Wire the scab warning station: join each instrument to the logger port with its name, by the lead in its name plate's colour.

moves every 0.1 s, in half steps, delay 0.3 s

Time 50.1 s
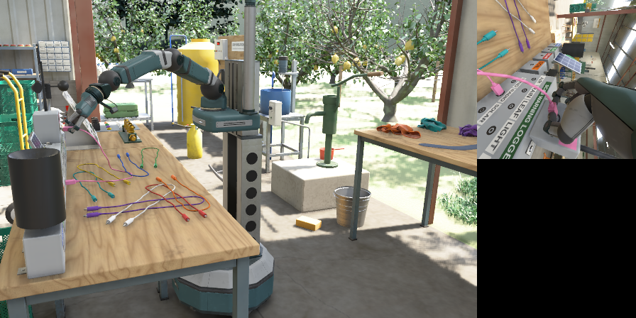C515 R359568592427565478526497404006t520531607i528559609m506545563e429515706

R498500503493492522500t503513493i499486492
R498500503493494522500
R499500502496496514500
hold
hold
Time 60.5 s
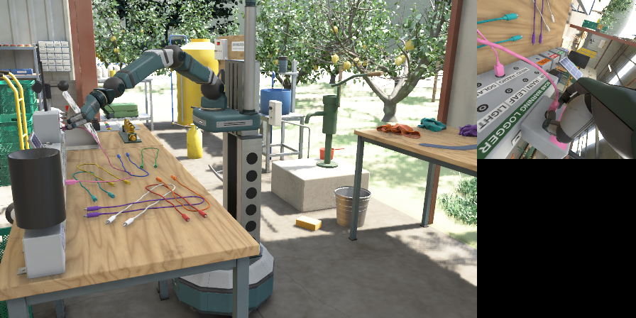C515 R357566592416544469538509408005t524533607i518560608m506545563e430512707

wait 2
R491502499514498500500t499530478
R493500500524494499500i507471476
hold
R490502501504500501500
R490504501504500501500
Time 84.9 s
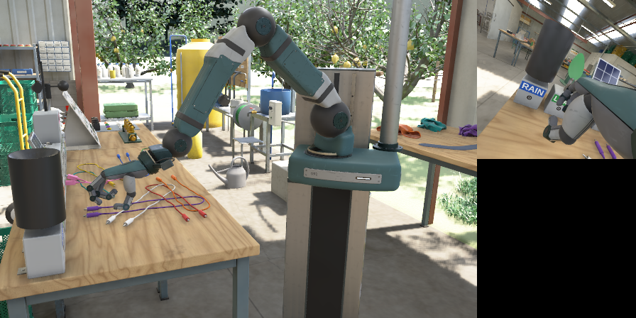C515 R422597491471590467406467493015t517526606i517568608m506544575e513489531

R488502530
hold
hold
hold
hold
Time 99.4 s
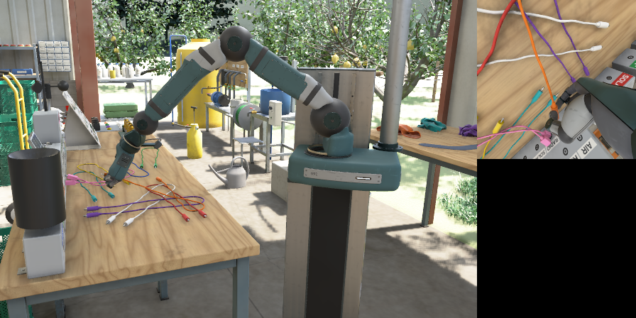C515 R397603573434548558488570429001t520535607i518558609m506545563e500499558

R478518428513466494500
R471524434512472496500
R466530447509478497500
R465532463504486498500
R469528478
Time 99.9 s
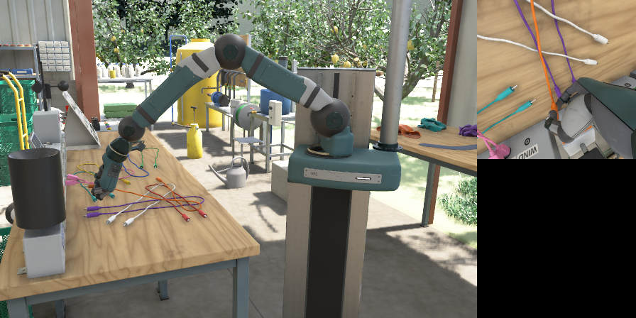C515 R390607554422546542513579440001t521535607i518558608m506545563e496505551

R483516489t500527478i507474478
R493506496t499524481i506476481m500500499
Rt498521485i505479485m500501497
Rt497517488i504482488
Rt496514490i503485490m500500499
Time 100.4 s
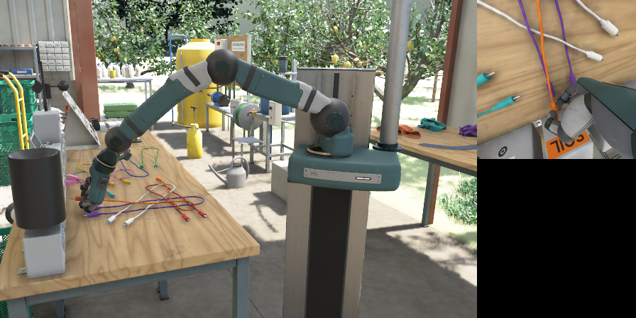C515 R383613547419546537519580443001t521535607i518557608m506545563e491515547

Rm500499501
hold
hold
Rt503513494m500500501
hold
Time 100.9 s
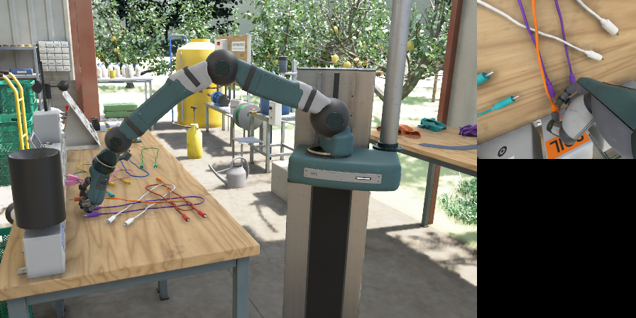C515 R383613547419546537519580443002t516535606i519558609m507546561e491515547

hold
R497498498499502497500
R495498497496506495500
R494498494496508495500
R493498496496506495500
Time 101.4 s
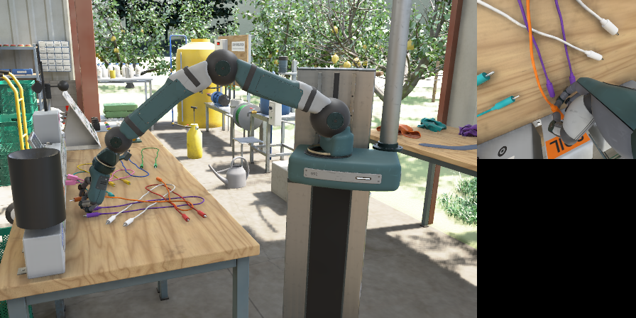C515 R383613547419546537519580443000t515536605i520557609m506545562e491515547

R493500496
R492500497
R492500497
R492498497
R493500496t505512494m500500501
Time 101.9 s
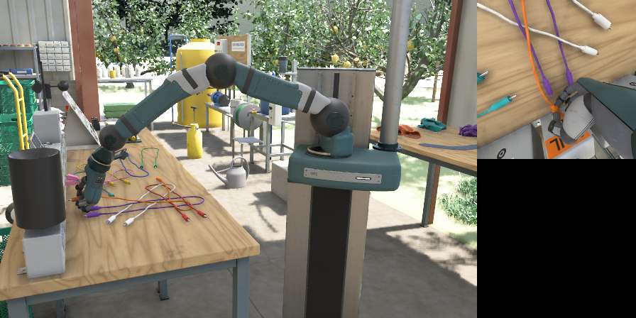C515 R381613546423550540519578440001t515536605i520557609m506545562e490517547

R493500496
Rt504513494i502485489
Rt503513494i502486490
Rt503515493i503484489
Rt503518490i504481486
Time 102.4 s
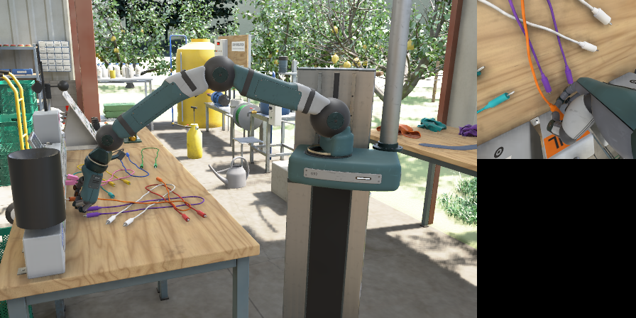C515 R380613545423550539519578440001t517535605i520557608m506545563e489519546

Rt503517491i504483488m500500499
Rt502513494i503486491
hold
hold
R503500502
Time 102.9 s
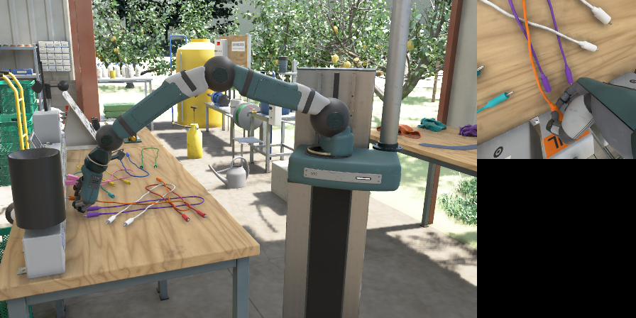C515 R380613545423550539519578440001t518535606i519557608m506545562e489520546

R508500503
R516500505
R517500506
R513500506
hold
hold
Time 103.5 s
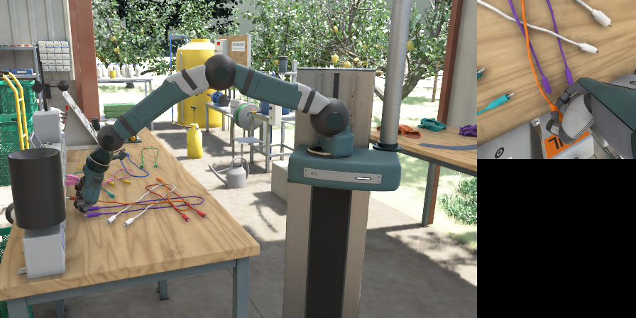C515 R381613546423549539519578440001t518535606i519557608m506545562e490518547

hold
hold
R500500500497510491500
R499500502492518483500
R499500502493520478500
R499502502493520478500
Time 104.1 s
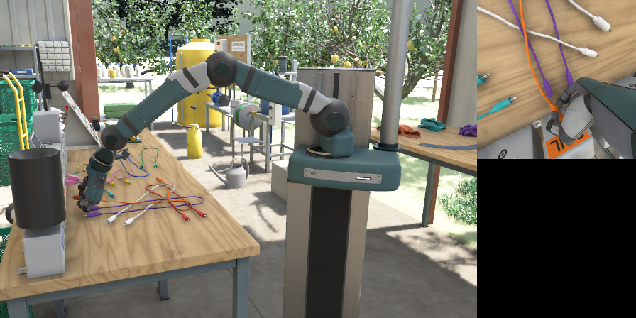C515 R383613547423550540519578440001t518535606i519557608m506545562e490516547

R499502502495518482500
R499502502497514486500
R501500503498508492500
hold
hold
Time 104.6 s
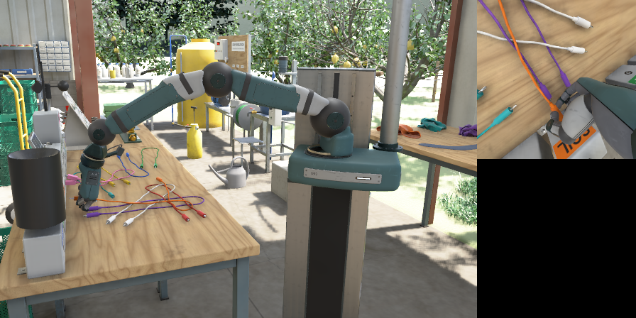C515 R383614547439564547521570432001t518535606i519557608m506545562e487524547

hold
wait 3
R497500498500498500500
R494500498502496501500
R492502497502494501500
R492502497502494501500
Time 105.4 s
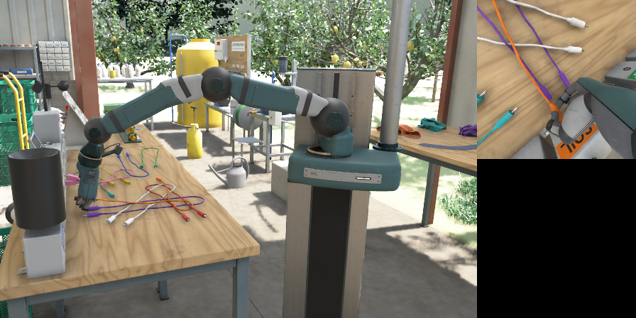C515 R383614548443566549521569431001t518535606i519557608m506545562e486527547

R492502497
R492500497
R492500497
R492500497500498500500
R493498496
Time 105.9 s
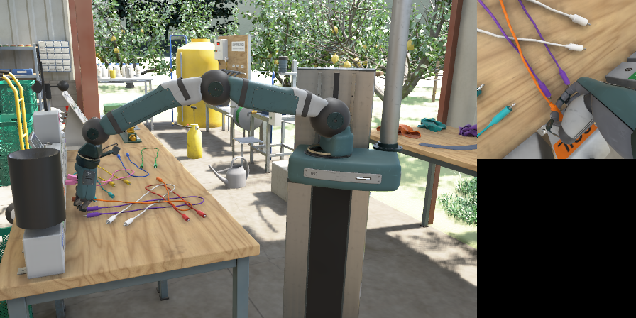C515 R381614547441565547523570433001t518535606i519557608m506545562e486529547

R494496494
Rt501516492i503483488m500500501
R495498497t501519489i504481485
Rt501522487i505479483
Rt501524485i505477481
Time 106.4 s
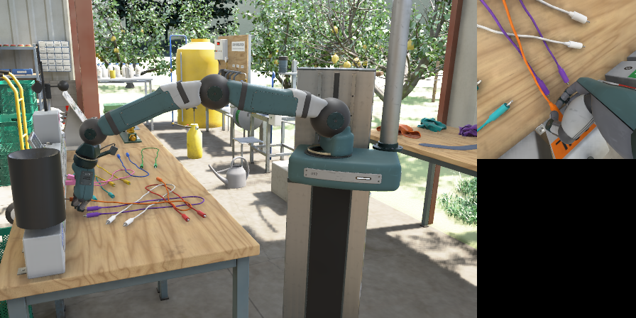C515 R380614546441565547524570433001t519535606i519557608m506545562e485532546

Rt502527482i506475478
Rt502528481i507474477
R496496499
Rt502527481
hold
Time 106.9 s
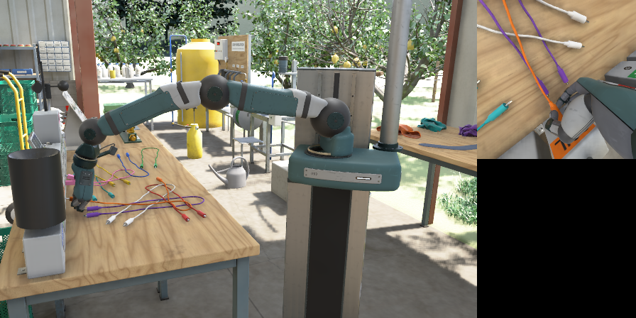C515 R380614546441565547524570433000t520536606i519556607m506545563e485532546

R500498500
R506502502
R508506505
R508510510t500524484i506476479m500500499
Rt500520487i505478483m500501498
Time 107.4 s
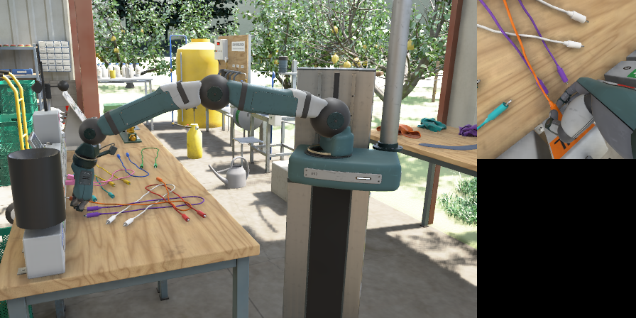C515 R380614546440565547524570433000t521536606i519557608m506545563e485532546

R499502502t499517490i504481486m500501497
R494500498t499513493i504484489m500500498
R492500497t498512494i503485490m500499500
R493498496
R494496494
